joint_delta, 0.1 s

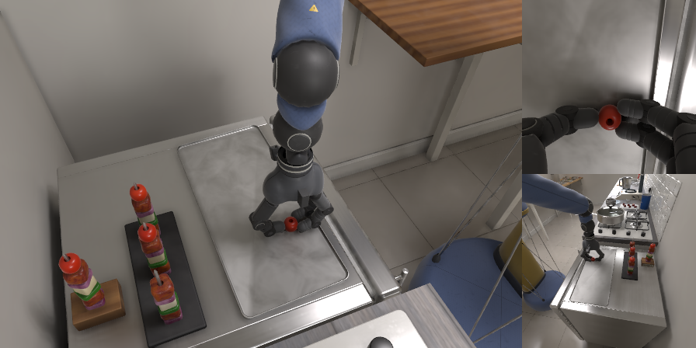R joints 97 22 -121 95 -61 3 -20, 773 -80 861, 0 0 -100, -100 -4 0, 20, tips 0 -23 158, 15 19 160, -15 19 160. Torso joints 778. Camera 971 361 1548, -20 -64 -74, -95 31 -1

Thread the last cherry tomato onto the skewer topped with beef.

R516499495508501511507485t500503499i500498499m500498499 T497
